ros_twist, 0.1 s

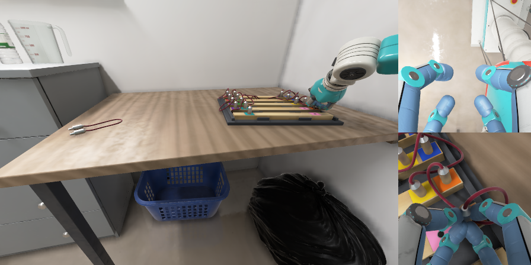R 550 -559 53, 57 -48 -66, -80 -16 -58, 4, tips 0 -11 120, 15 0 121, 0 6 117, -3 0 116. L 232 280 310, -17 0 -99, 70 -71 -12, 34, tips 0 24 123, 24 0 123, 0 -24 123, -24 0 123. Base. Head -14 29. Camera 165 -22 204, 85 -22 -48, -25 -97 0

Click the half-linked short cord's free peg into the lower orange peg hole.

right_twist: {linear: {x: -0.002, y: 0.006, z: -0.023}, angular: {x: 0.00, y: 0.00, z: 0.00}}
right_gripper: {position: 0.000}
right_thumb: {thumb_x: 0.000, thumb_y: 0.018, thumb_z: -0.019}
right_index: {index_x: -0.019, index_y: 0.000, index_z: -0.019}
right_middle: {middle_x: 0.000, middle_y: -0.027, middle_z: -0.017}
right_ring: {ring_x: 0.027, ring_y: 0.000, ring_z: -0.018}
left_twist: {linear: {x: 0.000, y: 0.000, z: 0.000}, angular: {x: 0.00, y: 0.00, z: 0.00}}
left_gripper: {position: 0.035}
left_thumb: {thumb_x: 0.000, thumb_y: 0.000, thumb_z: 0.000}
left_index: {index_x: 0.000, index_y: 0.000, index_z: 0.000}
left_middle: {middle_x: 0.000, middle_y: 0.000, middle_z: 0.000}
left_ring: {ring_x: 0.000, ring_y: 0.000, ring_z: 0.000}
cmd_vel: {linear: {x: 0.000, y: 0.000}, angular: {z: 0.00}}
head: {pan: 0.00, tilt: 0.00}
